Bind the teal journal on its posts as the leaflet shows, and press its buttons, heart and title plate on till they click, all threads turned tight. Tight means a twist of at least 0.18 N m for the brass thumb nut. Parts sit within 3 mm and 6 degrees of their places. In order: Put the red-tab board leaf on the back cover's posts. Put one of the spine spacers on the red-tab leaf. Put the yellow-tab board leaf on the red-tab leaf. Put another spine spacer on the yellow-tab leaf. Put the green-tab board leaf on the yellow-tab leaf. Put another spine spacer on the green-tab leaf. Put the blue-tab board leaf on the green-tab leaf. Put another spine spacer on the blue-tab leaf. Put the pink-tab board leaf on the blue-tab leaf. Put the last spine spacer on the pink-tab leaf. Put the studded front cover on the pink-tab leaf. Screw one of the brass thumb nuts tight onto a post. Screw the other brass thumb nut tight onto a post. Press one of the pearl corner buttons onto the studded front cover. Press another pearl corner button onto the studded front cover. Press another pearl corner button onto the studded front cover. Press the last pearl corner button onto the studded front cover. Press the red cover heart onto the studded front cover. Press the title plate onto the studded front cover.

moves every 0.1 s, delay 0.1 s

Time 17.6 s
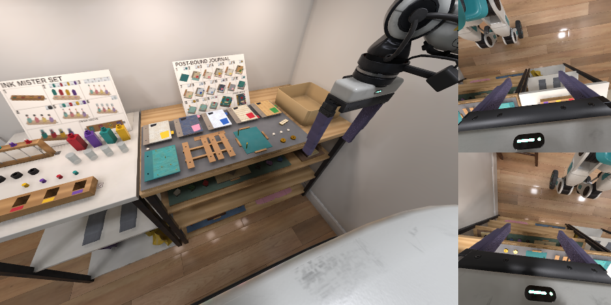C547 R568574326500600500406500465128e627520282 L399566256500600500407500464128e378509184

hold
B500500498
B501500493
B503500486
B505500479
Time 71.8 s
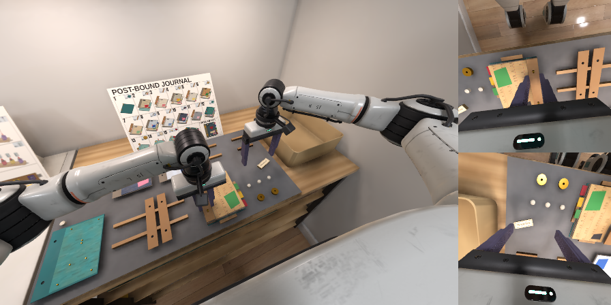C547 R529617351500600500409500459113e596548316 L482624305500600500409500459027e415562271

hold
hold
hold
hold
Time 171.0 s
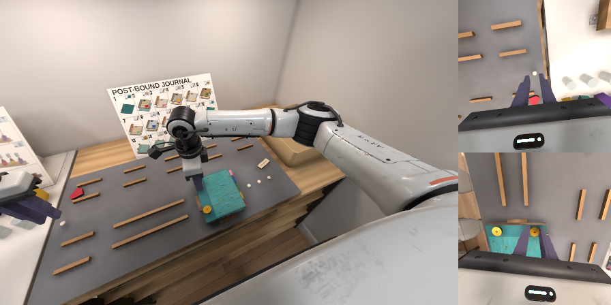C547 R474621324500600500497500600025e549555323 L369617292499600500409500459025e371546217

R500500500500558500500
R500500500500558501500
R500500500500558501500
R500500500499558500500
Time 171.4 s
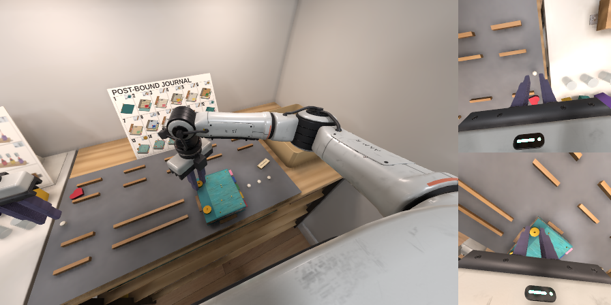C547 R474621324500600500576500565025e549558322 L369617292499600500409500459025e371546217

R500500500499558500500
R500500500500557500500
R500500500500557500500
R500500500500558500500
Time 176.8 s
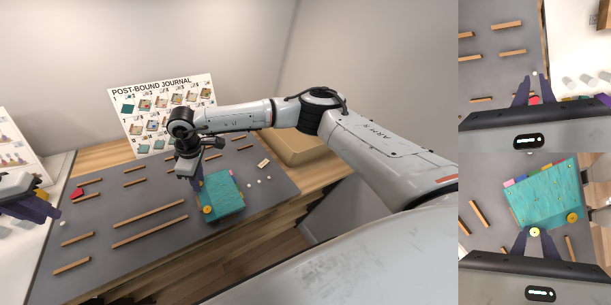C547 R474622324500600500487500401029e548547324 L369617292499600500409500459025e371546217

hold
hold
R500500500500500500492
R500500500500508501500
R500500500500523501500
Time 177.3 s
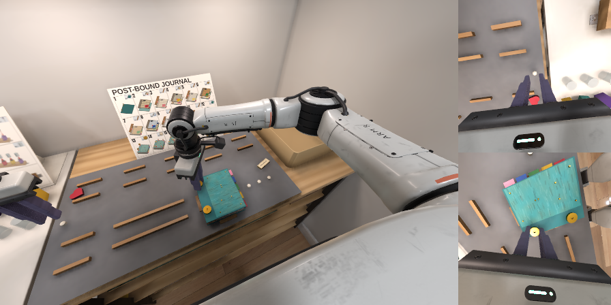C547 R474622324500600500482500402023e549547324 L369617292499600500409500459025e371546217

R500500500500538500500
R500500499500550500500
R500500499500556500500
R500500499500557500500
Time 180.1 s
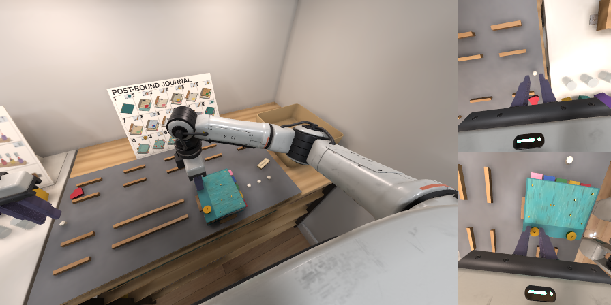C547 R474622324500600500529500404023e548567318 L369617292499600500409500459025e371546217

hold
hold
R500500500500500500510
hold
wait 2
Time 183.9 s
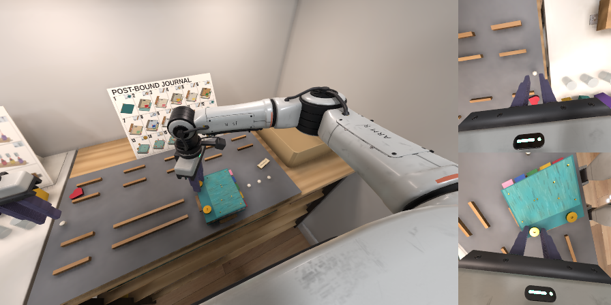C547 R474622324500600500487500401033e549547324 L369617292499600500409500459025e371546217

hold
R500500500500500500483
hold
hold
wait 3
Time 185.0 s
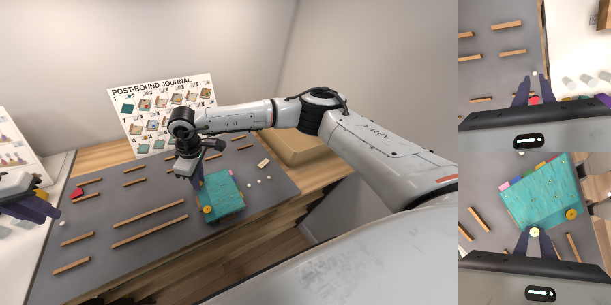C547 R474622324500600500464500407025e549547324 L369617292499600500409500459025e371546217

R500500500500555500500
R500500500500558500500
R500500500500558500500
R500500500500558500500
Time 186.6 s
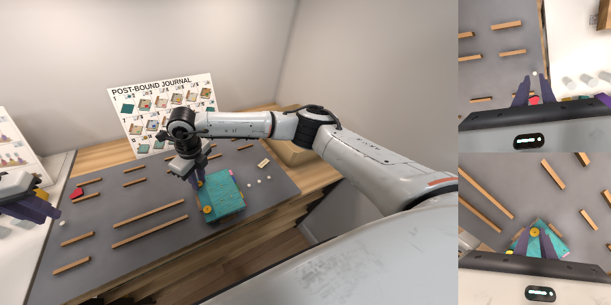C547 R474622324500600501568500574025e549558322 L369617292499600500409500459025e371546217

R500500500499558501500
R500500500500558501500
R500500500500558500500
R499500500499558500500
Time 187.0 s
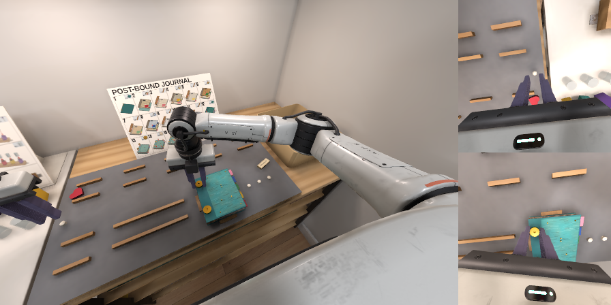C547 R474622324500600501600500494025e549562321 L369617292499600500409500459025e371546217

R499500500499558501500
R500500500500558501500
R500500500500553500500
R500500500500544500500
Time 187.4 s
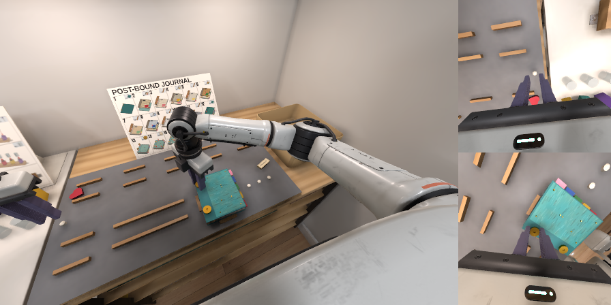C547 R474622324500600500559500419025e548566319 L369617292499600500409500459025e371546217

R499500500500529500500
R500500500500513500500
hold
hold
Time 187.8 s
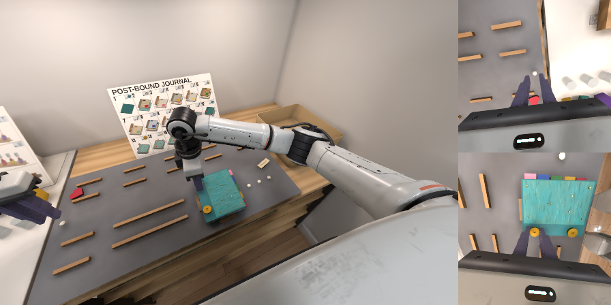C547 R474622324500600500526500403025e548567319 L369617292499600500409500459025e371546217

R500500500500500500510
R499500500500500500508
hold
R500500500
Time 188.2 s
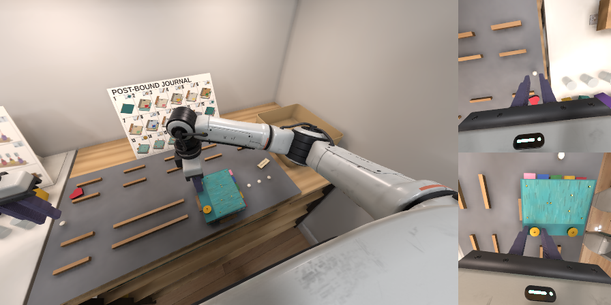C547 R474622324500600500526500403035e548567319 L369617292499600500409500459025e371546217

R501500500500497500500
R500500500500484500500
R500500500500469500500
R500500500500456500500
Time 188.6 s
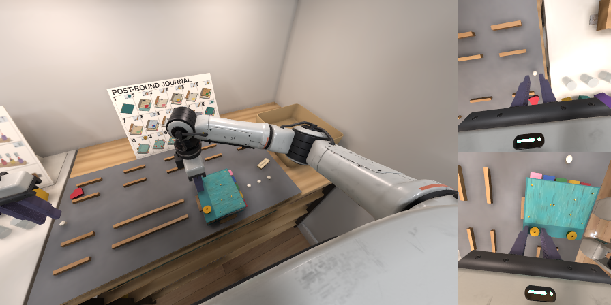C547 R474622324500600500549500413033e548566319 L369617292499600500409500459025e371546217

R500500500500447500500
R500500500500443500500
R501500500500442500500
R500500500500442500500
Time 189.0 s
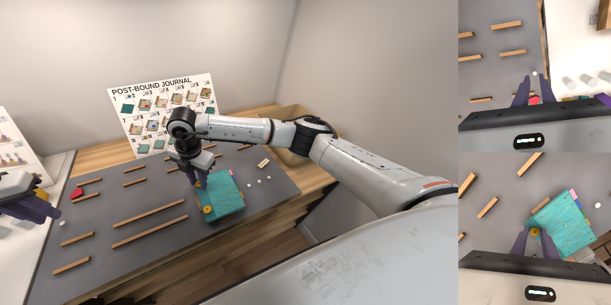C547 R474622324500600500598500479033e549561321 L369617292499600500409500459025e371546217

R500500500501443500500
R500500500501443500500
R500500500500442500500
R499500500500442500500
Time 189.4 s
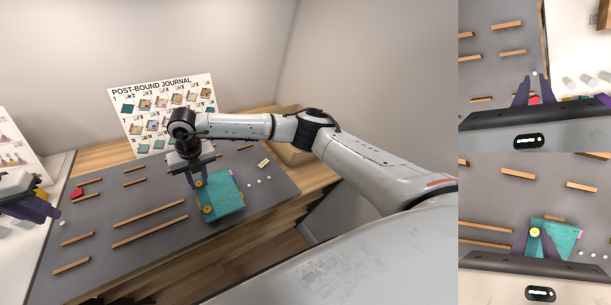C547 R474622324500600500578500563033e549557322 L369617292499600500409500459025e371546217

R500500500500442500500
R500499500500442500500
R500500500500442500500
R500500500500442500500
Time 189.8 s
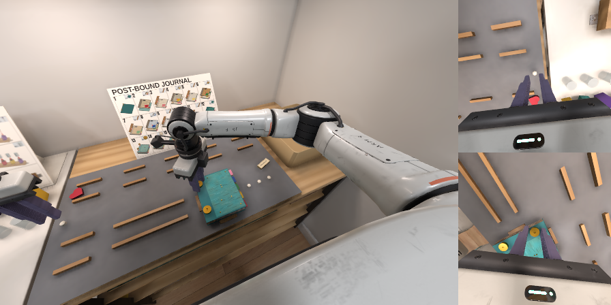C547 R474622324500600500500500600033e549554323 L369617292499600500409500459025e371546217

R500500500500442500500
R500500500500442500500
R500500500501443500500
R500500500501443500500
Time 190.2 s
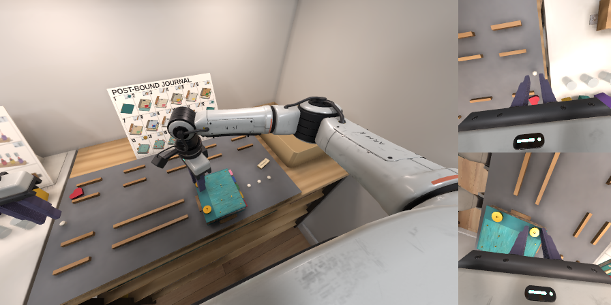C547 R474622324499600500423499563033e549551323 L369617292499600500409500459025e371546217

R501500500500442499500
R500500500500442499500
R499500500500442500500
R500500500500442500500
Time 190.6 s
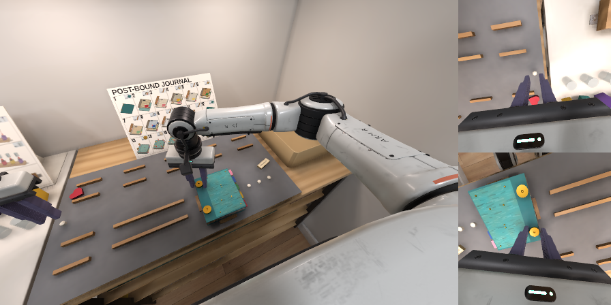C547 R474622324500600500402500480033e549549324 L369617292499600500409500459025e371546217

R501500500500442500500
R500500500501442500500
R500500500501444500500
R500500500500452499500
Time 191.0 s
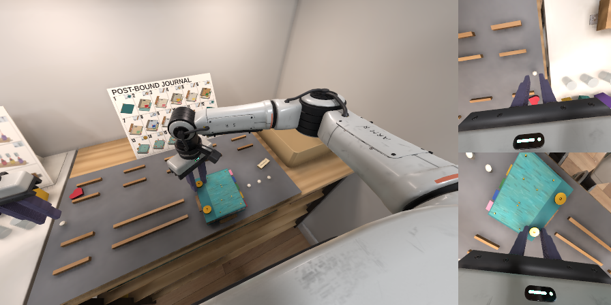C547 R474622324499600500453500412033e549547324 L369617292499600500409500459025e371546217

R500500500500463499500
R500500500500479500500
hold
R500500500500499500500
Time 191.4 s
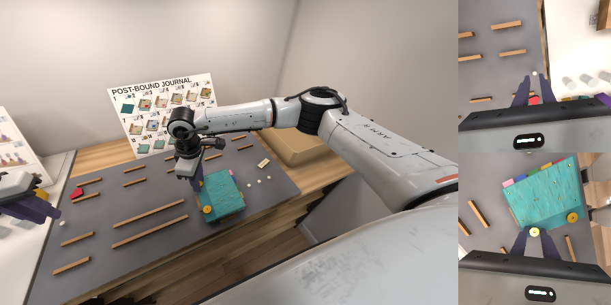C547 R474622324500600500487500401033e549547324 L369617292499600500409500459025e371546217

hold
hold
R500500500500500500483
hold
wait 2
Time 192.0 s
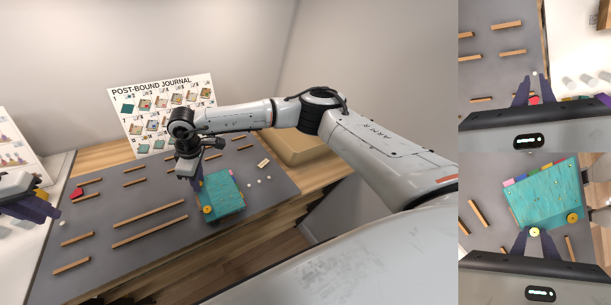C547 R474622324500600500488500401023e549547324 L369617292499600500409500459025e371546217

hold
hold
R500500500500503500492
R500500500500515500500
R500499500500528500500
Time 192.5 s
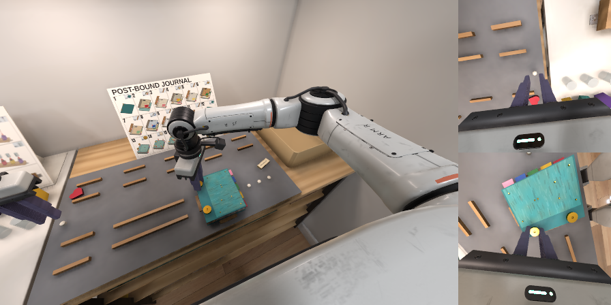C547 R474622324500600500478500403023e549547324 L369617292499600500409500459025e371546217

R500499500500540500500
R500499500500549500500
R500499500500553500500
R500500499500554500500
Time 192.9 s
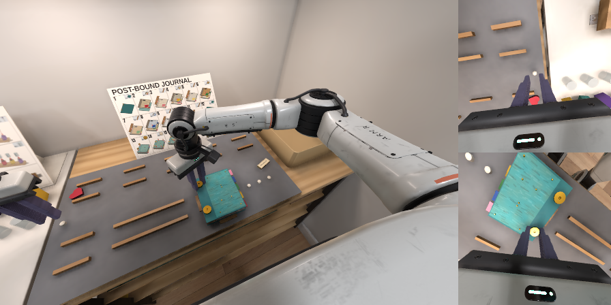C547 R474622324500600500420500440023e549548324 L369617292499600500409500459025e371546217

R500500499500553500500
R500500499500553501500
R500500499500554501500
R500500499500554501500
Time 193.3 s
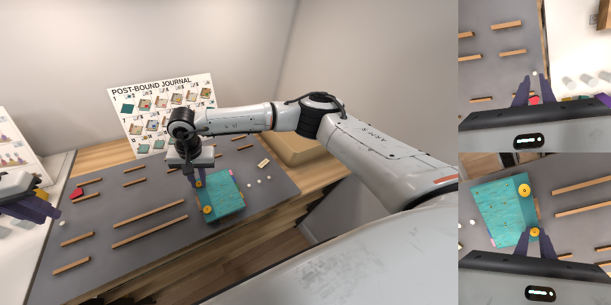C547 R474622324500600501402500518023e549550324 L369617292499600500409500459025e371546217

R500500499499553501500
R499500500499553501500
R499500500500553501500
R499500500500553501500e501510498
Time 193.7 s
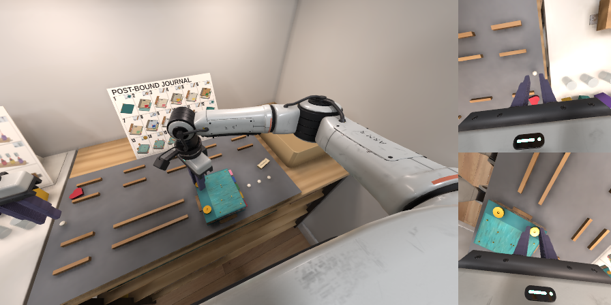C547 R474622324500600500446500584023e549552323 L369617292499600500409500459025e370546217

R499500500500554501500
R499500500500554501500
R499500500500554501500
R499500500500554501500
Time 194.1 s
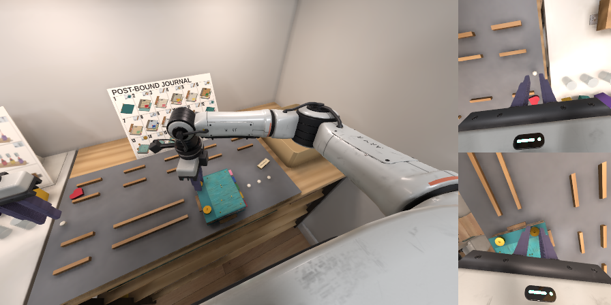C547 R474622324500600500525500597023e549556322 L369617292499600500409500459025e371546217

R499499500500553501500
R499499500500553501500
R499499500500554501500
R499499500500553501500
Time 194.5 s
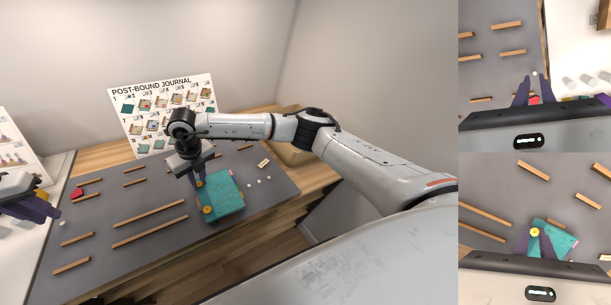C547 R474622324500600500588500548023e549559322 L369617292499600500409500459025e371546217

R499499500500545501500
R500499500500538500500
R500499500500538500500
R500499500500541501500
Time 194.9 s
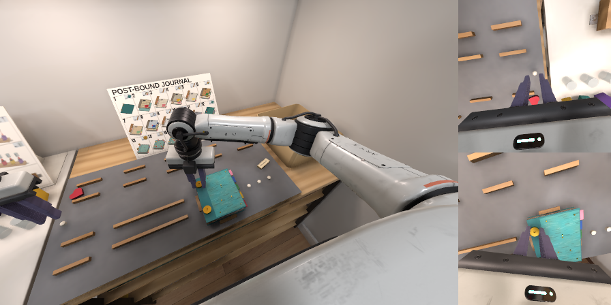C547 R474622324500600501599500487023e549562321 L369617292499600500409500459025e371546217

R500499500500542501500
R500499500499542500500
R500499500499543500500
R500499500500543500500
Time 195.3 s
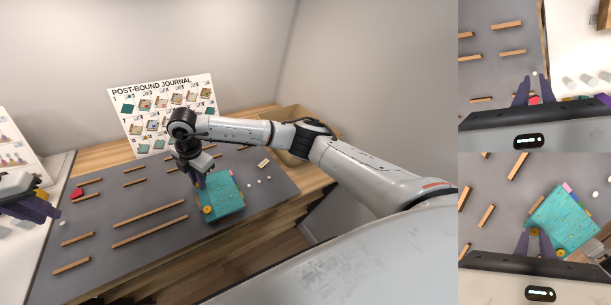C547 R474622324500600500572500431023e548565320 L369617292499600500409500459025e371546217

R500500500500542500500
R500500500500540500500
R500499500500525500500
R500499500500509500500
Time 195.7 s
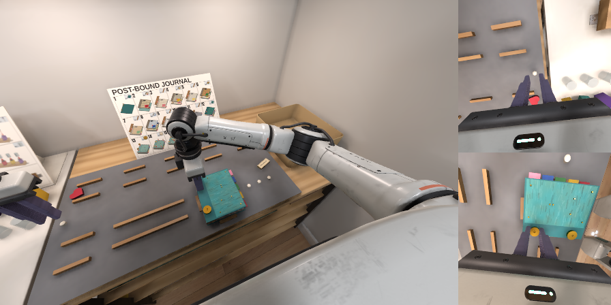C547 R474622324500600500529500404024e548567318 L369617292499600500409500459025e371546217

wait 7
R500499500500501500510
hold
hold
hold
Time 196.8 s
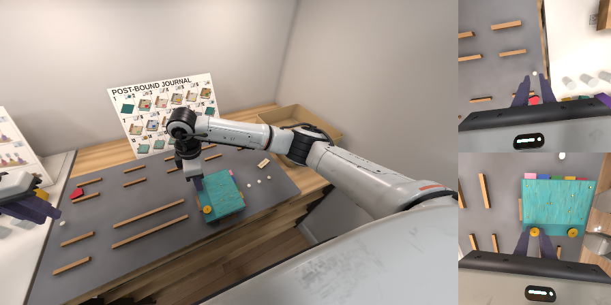C547 R474622324500600500527500404024e548567318 L369617292499600500409500459025e371546217

hold
hold
R500500500500493500500
R500500500500479500500
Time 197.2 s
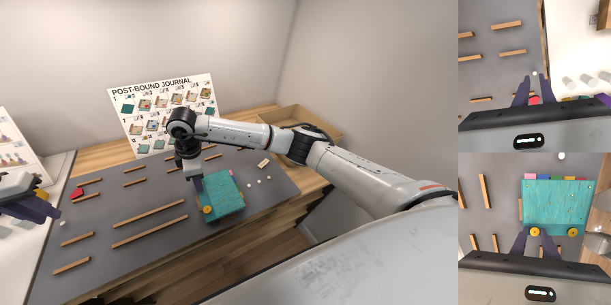C547 R474622324500600500528500404034e548567319 L369617292499600500409500459025e371546217

R501500500500465500500
R501500499500454500500
R500500500500449500500
R500500500500447500500
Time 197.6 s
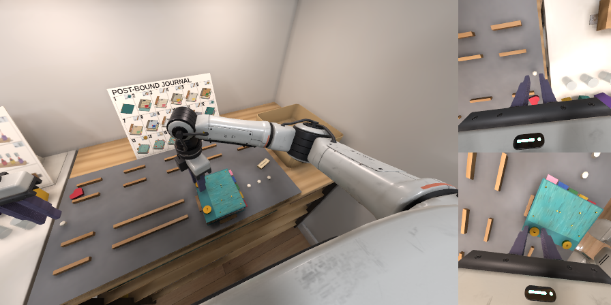C547 R474622324500600500576500435034e548563320 L369617292499600500409500459025e371546217

R500500500500446500500
R500500500500446500500
R500500500500447500500
R500500500500447500500
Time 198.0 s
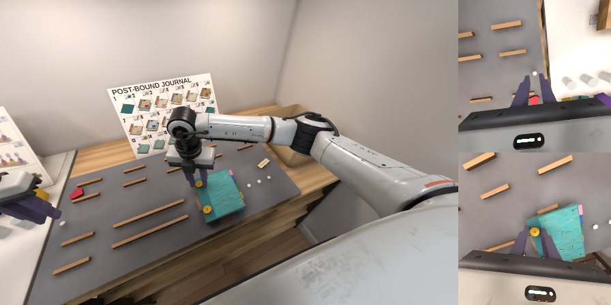C547 R474622324500600500599500512034e549559321 L369617292499600500409500459025e371546217

R500500500501451500500
R500500500500460500500
R500500500500473500500
R500500500500488500500
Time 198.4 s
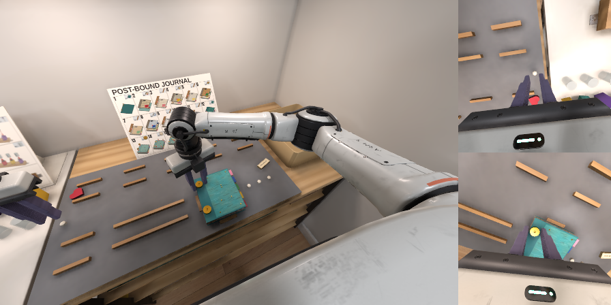C547 R474622324500600500570500571034e549557322 L369617292499600500409500459025e371546217

hold
hold
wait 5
R500501500500500500482
hold
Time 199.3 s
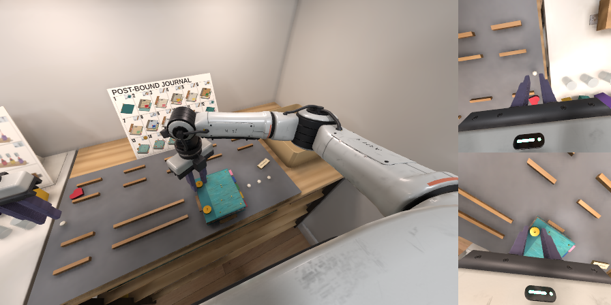C547 R474622324500600500566500575034e549557322 L369617292499600500409500459025e371546217

hold
hold
hold
hold
R499500500500508500500
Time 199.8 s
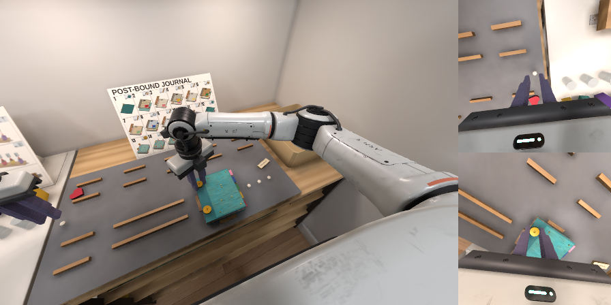C547 R474622324500600500566500575025e549557322 L369617292499600500409500459025e371546217

R499500500500524500500
R500500500500536501500
R500500499500539501500
R500500499499538500500
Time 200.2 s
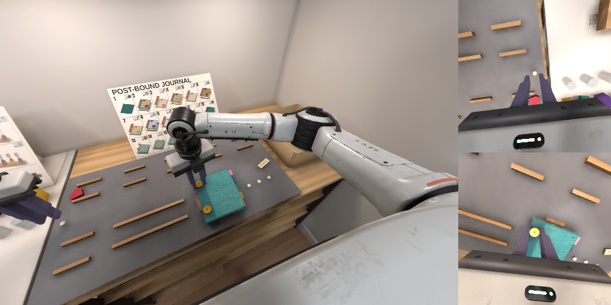C547 R474622324500600501590500544024e549559322 L369617292499600500409500459025e371546217

R499500500499538500500
R499500500500539500500
R500500499500539500500
R499500500500530500500
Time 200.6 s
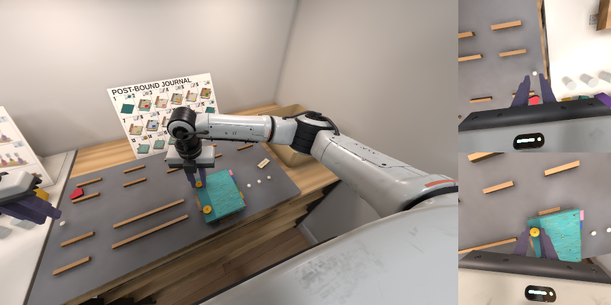C547 R474622323500600500599500487025e549561321 L369617292499600500409500459025e370546217

R500500501500514500500
hold
hold
hold
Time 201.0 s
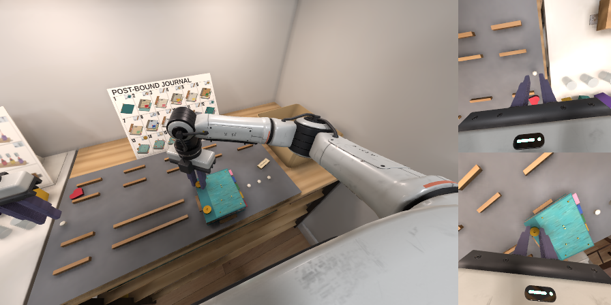C547 R474622324500600500595500468024e548562321 L369617292499600500409500459025e371546217

hold
R500500500500500500510
R500500500500500500509
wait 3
R500500500
R500500500500492500500
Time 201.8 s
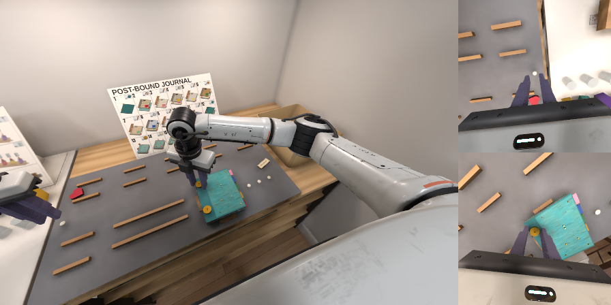C547 R474622324500600500595500468033e548562321 L369617292499600500409500459025e371546217

R500500500500478500500
R500500500500464500500
R500500500500453500500
R500499500500447500500
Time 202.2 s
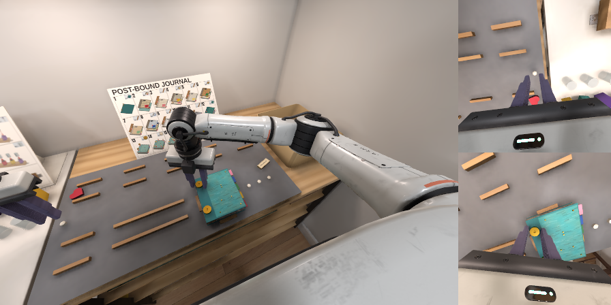C547 R474622324500600500600500508033e549559321 L369617292499600500409500459025e371546217

R500500500500446500500
R499500500500450500500
R500500500500458500500
R500500500500472500500
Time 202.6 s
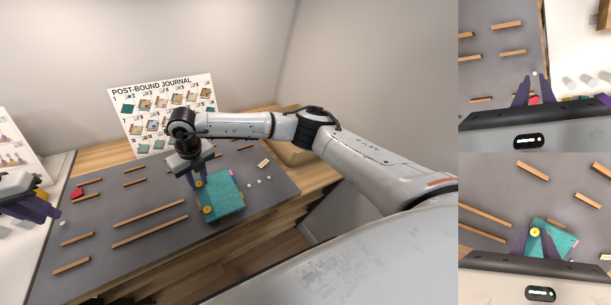C547 R474622324500600500565500576033e549556322 L369617292499600500409500459025e371546217

R500500500500488500500
hold
hold
R500500500500500500483
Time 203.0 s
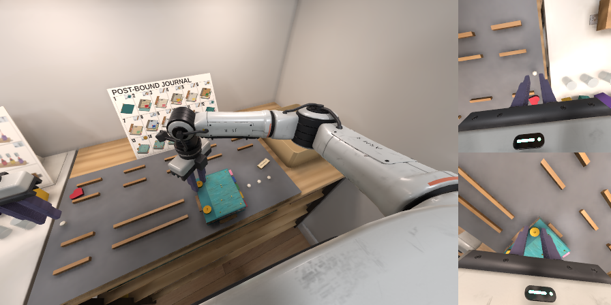C547 R474622324500600500550500586033e549556322 L369617292499600500409500459025e371546217

hold
hold
hold
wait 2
R500500499500503500491
